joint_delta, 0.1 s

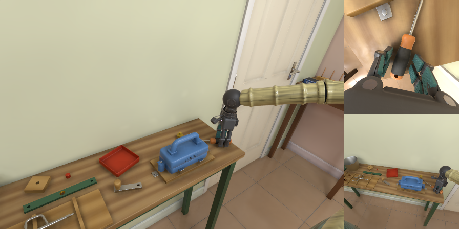R joints 126 72 37 108 -85 -70 -23, 642 -516 884, 0 0 -100, 80 -60 0, 53. Torso joints 645. Base. Camera 191 196 1514, 65 -54 -53, -60 -80 7

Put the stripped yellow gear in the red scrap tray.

R506502500502502494500500 B500500500
